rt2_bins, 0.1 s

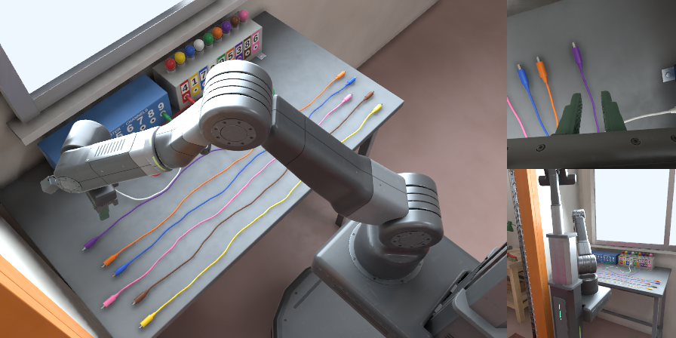R 574 399 880, 2 16 -99, 99 -16 0, 24. Base. Camera -32 518 1847, 38 -38 -84, -71 -71 0

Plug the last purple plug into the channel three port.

0 126 140 124 129 128 137 198 128 128 128
